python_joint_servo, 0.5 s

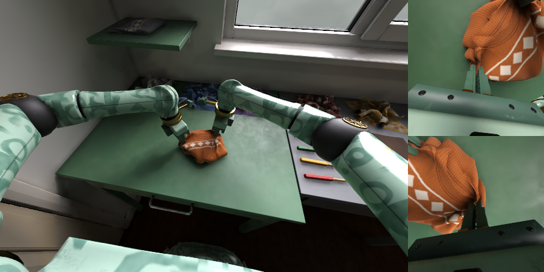R joints 85 6 -84 63 105 -93 0, 577 13 787, 0 15 -99, 99 -10 -1, 4. L joints 88 38 -92 98 106 -86 40, 515 146 790, 1 -15 -99, -71 -70 10, 4. Torso joints 239. Base. Head 8 52. Camera 184 10 1265, 61 8 -79, 14 -99 0
right.servo_j([1.478, 0.099, -1.469, 1.095, 1.835, -1.626, -0.002])
right.gripper.move(0.004)
left.servo_j([1.533, 0.667, -1.609, 1.709, 1.856, -1.509, 0.702])
left.gripper.move(0.004)
torso.move(0.239)
base.move(0.000, 0.000, 0.000)
head.move(0.138, 0.909)

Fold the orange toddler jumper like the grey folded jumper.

right.servo_j([1.519, 0.131, -1.462, 1.171, 1.872, -1.678, 0.022])
right.gripper.move(0.000)
left.servo_j([1.579, 0.668, -1.591, 1.719, 1.911, -1.568, 0.603])
left.gripper.move(0.006)
head.move(0.139, 0.907)
